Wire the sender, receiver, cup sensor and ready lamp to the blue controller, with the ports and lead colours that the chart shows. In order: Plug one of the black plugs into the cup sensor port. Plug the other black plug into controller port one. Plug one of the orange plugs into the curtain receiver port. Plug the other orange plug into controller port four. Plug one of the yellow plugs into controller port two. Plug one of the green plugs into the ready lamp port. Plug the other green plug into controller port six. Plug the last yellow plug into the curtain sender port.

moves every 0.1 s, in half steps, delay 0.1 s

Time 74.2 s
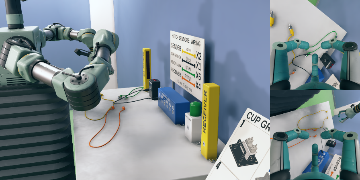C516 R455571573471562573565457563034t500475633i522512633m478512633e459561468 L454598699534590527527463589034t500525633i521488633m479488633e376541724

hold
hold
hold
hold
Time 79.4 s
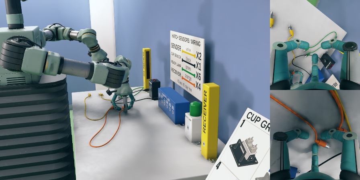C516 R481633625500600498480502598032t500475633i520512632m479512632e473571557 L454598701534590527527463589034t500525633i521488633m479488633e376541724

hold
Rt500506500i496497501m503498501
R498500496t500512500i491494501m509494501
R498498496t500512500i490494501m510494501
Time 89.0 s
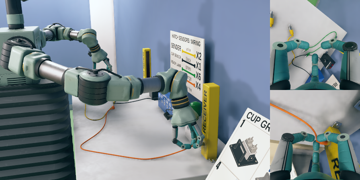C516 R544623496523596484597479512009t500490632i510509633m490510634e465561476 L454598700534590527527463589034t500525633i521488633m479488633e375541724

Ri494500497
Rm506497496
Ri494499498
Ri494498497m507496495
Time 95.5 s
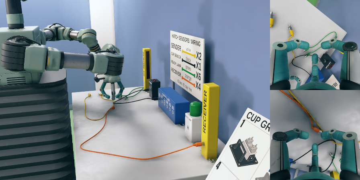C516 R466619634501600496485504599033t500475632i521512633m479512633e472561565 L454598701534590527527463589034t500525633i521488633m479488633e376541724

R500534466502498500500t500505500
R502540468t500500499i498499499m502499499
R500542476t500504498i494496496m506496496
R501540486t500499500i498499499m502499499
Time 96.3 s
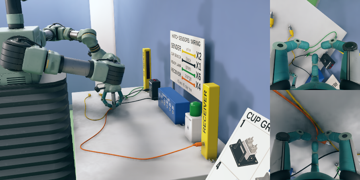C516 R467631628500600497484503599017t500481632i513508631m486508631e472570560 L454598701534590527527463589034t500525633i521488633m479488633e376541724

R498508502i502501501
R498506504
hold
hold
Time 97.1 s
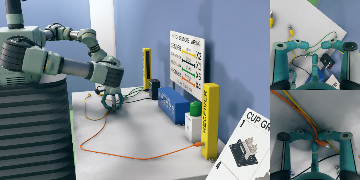C516 R467633629500600497484503599017t500484632i515507632m486508633e471571560 L454598701534590527527463589034t500525633i521488633m479488633e376541724

Rt500504500i496499501m504498500
Rt500500499i498500499m502499498
Rt500504497i492497496m507496495
Rt500508495i488495492m512493491
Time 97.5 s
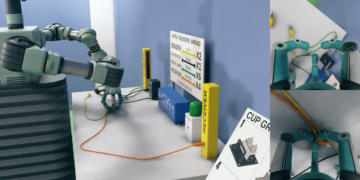C516 R467633629500600497484503599011t500487632i513506632m489506632e471571560 L454598701534590527527463589034t500525633i521488633m479488633e376541724

Rt500509495i487494491m512493491
Rt500505497i489496493m511495493
Rt500501500i494499497m506498497
R498496498t500499501i497500499m504500499
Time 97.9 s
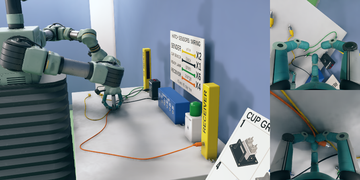C516 R467633629500600497484503599003t500492629i510504630m491504630e471571560 L454598701534590527527463589034t500525633i521488633m479488633e376541724

R498490498i497500499
R498484498t500499501i498501500m503500500
R496476498
R498470498
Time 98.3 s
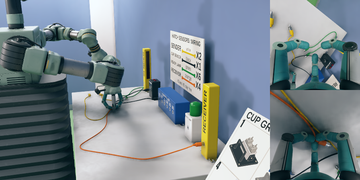C516 R467632629500600497485503599005t500491631i511504632m491504632e471570560 L454598701534590527527463589034t500525633i521488633m479488633e376541724

R498464498
R498460498t500498502i498502501m500501501e504482506
R498462498e504482504
R498466498i497502500m500501500
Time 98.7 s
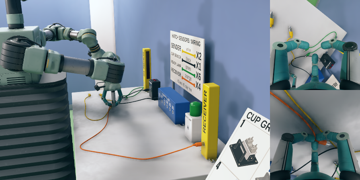C516 R467627629501600497484503599007t500490632i511505633m490505633e472566560 L454598701534590527527463589034t500525633i521488633m479488633e376541724

R498476498
hold
Ri497500499
Rm502500499
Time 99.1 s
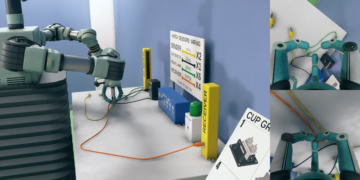C516 R467623629501600497484503599008t500489633i510506634m489506633e473564561 L454598701534590527527463589034t500525633i521488633m479488633e376541724

Ri497500498m502500498
hold
Ri497499498m503500498
Ri497499498
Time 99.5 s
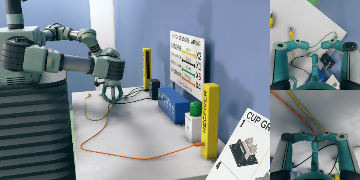C516 R467623629501600497484503599008t500489633i510506633m489506633e473564561 L454598701534590527527463589034t500525633i521488633m479488633e376541724

R500492496
R502486494500502500500m504499498
R513472485504508498500
R526458472508518495500
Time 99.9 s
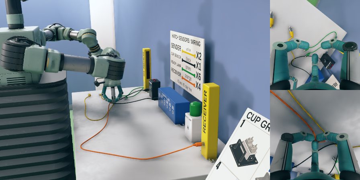C516 R467622629501600497485503599008t500489633i510506633m489506633e473563560 L454598701534590527527463589034t500525633i521488633m479488633e376541724

R541450457519532489500i496499497m504499498
R550452443529546484500m505499498
R559462436537560481500
R561474434542568479500e520518381
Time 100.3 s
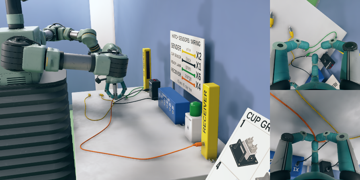C516 R473616624506600505500495600007t500489633i510506633m490506633e477559551 L454598701534590527527464589034t500525633i521488633m479488633e376541724

R563482436541574483500e512524389
R562488438537578490500e505524402
R566494438528582502500e501514420
R568498441519582515500e500506438
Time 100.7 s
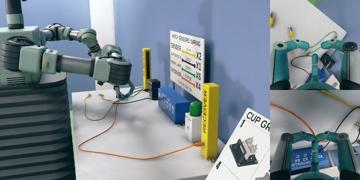C516 R485612612523595522542470585007t500489633i510505633m490505633e480562528 L454598701534590527527463589034t500525633i521488633m479488633e376541724

R572502443512582527500
R578508445504578536500
R582514449501574540500
R585524456499568540500i495500498m505499498
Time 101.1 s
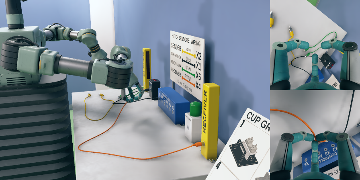C516 R495613604520596520576472559007t500489633i510505633m490505633e480562522 L454598701534590527527463589034t500525633i521488633m479488633e376541724

R581532463500556534500
R576538475500542524500
R559538484501526514500i495500497
R541530493
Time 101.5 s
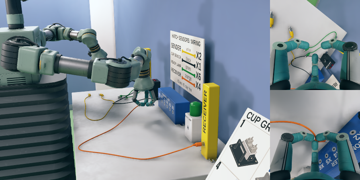C516 R510619597505599515596492527007t500489633i510505633m490505633e480562524 L454598701534590527527463589034t500525633i521488633m479488633e375541724

R522518496m505500497
R510506499
Ri494500497
hold
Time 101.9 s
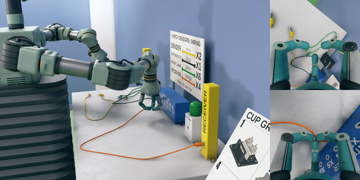C516 R515623597504599515597493523007t500489633i510505633m490506633e480564525 L454598701534590527527463589034t500525633i521488633m479488633e375541724

hold
R490500499m505499497
R482504503i494500496
R467512510494500502500m505499496
R459522517488500505500
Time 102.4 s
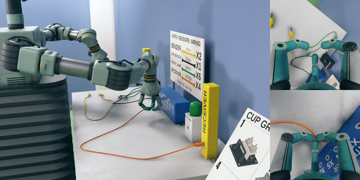C516 R513623597504599515597493523007t500489633i510506633m490506633e480564525 L454598701534590527527463589034t500525633i521488633m479488633e375541724

R456530527481500509500
R462534529477500510500
R472534526481502509500
R481530519485502507500m505499497
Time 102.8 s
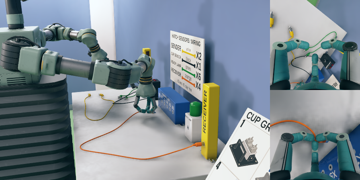C516 R507629602499600504597500524007t500489633i510505632m490506632e479565536 L454598701534590527527463589034t500525633i521488633m479488633e375541724

R487524509
R492516503496500502500t500496500i499502498m501502498
Rt500495500i501503498m499503498
Ri502503499m498503499
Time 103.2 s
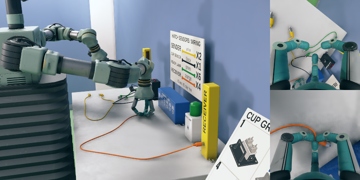C516 R505633604497600500597503523008t500487633i509507631m490506631e478566540 L454598701534590527527463589034t500525633i521488633m479488633e376541724

R498500498m498503500
Ri503502501m497502501
Rm497501502
Rt500505500i499498502m501498502
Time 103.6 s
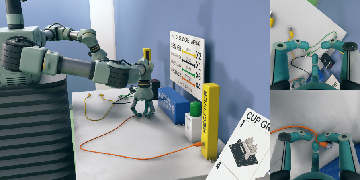C516 R505633604497600499597503523015t500484633i511509631m487509631e478566540 L454598701534590527527463589034t500525633i521488633m479488633e376541724

R498498498i499497502
Ri498497501m503497501
Rt500502498i497497498m503498498
Rt500507495i491494493m510494493
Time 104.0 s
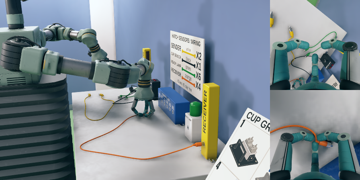C516 R505633604497600499597503523010t500489633i511507633m488507633e478566540 L454598701534590527527463589034t500525633i521488633m479488633e376541724

R498492498t500510493i487493490m513493490
R498484498t500507496i489495493m510494493
R498474498t500502500i495499498m505498498
R498470496t500499502i499500501m501501501
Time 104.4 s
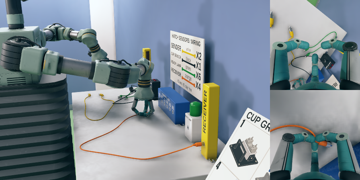C516 R505632604497600499597503523003t500493630i509504631m490504630e478565540 L454598701534590527527463589034t500525633i521488633m479488633e376541724

R498464496i498500500m502500500
R498462496
R498460498
R498466498
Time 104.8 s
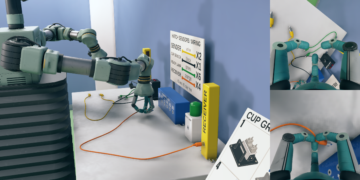C516 R505627604497600499597503523005t500492632i510504632m490505632e479562539 L454598701534590527527463589034t500525633i521488633m479488633e375541724

R496476498i498500499m502500500
R498486498
Ri498501499
Rm501500499
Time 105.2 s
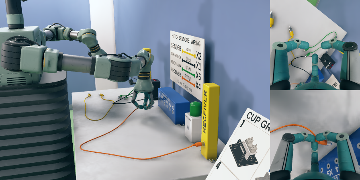C516 R505623604497600499597503523005t500492632i511505633m489505633e480560539 L454598701534590527527463589034t500525633i521488633m479488633e375541724

hold
Rt500499500
Ri498500500m501500500
hold
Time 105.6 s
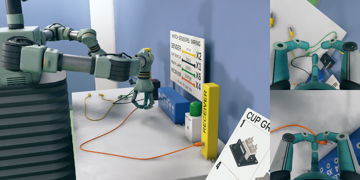C516 R505623604497600499597503523006t500491632i511505633m489506632e480560539 L454598701534590527527463589034t500525633i521488633m479488633e376541724

hold
hold
Ri499500499
hold
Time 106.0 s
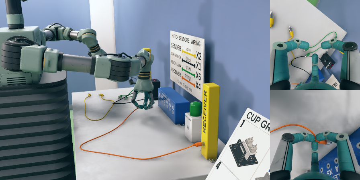C516 R505623604497600499597503523007t500491632i510505633m489506633e480560539 L454598701534590527527463589034t500525633i521488633m479488633e376541724

hold
hold
Rt500498501
Ri499501499m502499499
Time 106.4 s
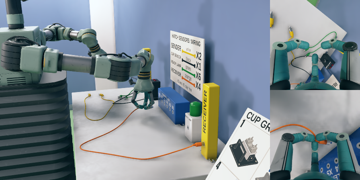C516 R505623604497600499597503523007t500491632i511505633m489506633e480560539 L454598701534590527527463589034t500525633i521488633m479488633e376541724

R496496496
R494488494502500500500i498501499m503499499
R495480486504500498500
R506470472512500495500
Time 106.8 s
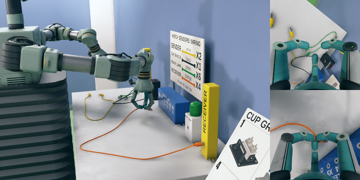C516 R505623604497600500597503523007t500489633i510506633m490505633e480559538 L454598701534590527527463589034t500525633i521488633m479488633e376541724

R521470459521500489500
R541486459525500490500
R552506466523498490500m502500499
R548520479i498500499
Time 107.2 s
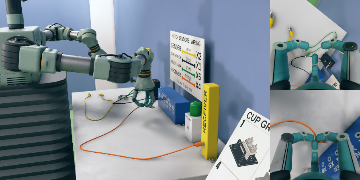C516 R509619598502599510597496523007t500489633i510506633m490505633e480561526 L454598701534590527527463589034t500525633i521488633m479488633e376541724

R535520490
R516512497502500498500i497499499m502500499
hold
hold
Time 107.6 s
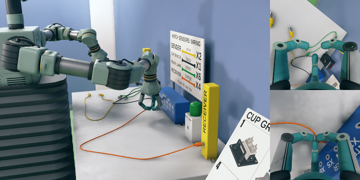C516 R515623597503599514597493523007t500489633i510506633m490505633e480564526 L454598701534590527527463589034t500525633i521488633m479488633e375541724

R498496496m502501499
hold
hold
hold
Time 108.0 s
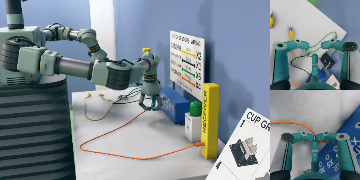C516 R515623597504599515597493523007t500489633i510506633m490506633e480564525 L454598701534590527527463589034t500525633i521488633m479488633e375541724

Rm502500499
hold
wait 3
Ri497499498
hold
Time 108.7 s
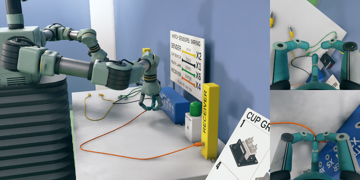C516 R515623597504599515597493523007t500489633i510506633m490506633e480564525 L454598701534590527527463589034t500525633i521488633m479488633e375541724

hold
R490498499e496512502
R480502501500500498500e496514500
R460508505498502494500
R443516512493502487500
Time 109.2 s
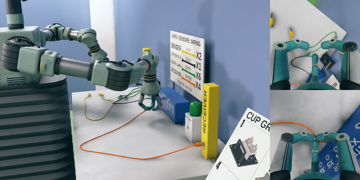C516 R514623597504599515597493523007t500489633i510506633m490506633e479565525 L454598701534590527527463589034t500525633i521488633m479488633e375541724

R433522519489502481500m502499499
R434528524488502477500m502499499
R446530522487502479500m502499498
R461530517491502483500i497500498
